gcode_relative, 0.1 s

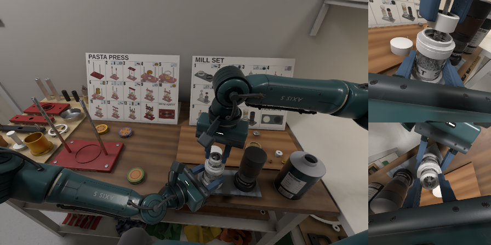R 363 -179 138, 0 0 -100, 58 82 0, 34. L 363 -182 55, 34 -92 -18, -94 -35 0, 51. Base. Camera 112 -22 493, 74 -20 -64, -26 -97 0

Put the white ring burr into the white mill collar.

T1 G91 G1 X-0.1 Y0.0 Z-5.3 A0.0 B0.0 C0.0 S0.0
T2 G91 G1 X0.0 Y0.0 Z0.0 A0.0 B0.0 C0.0 S41.5
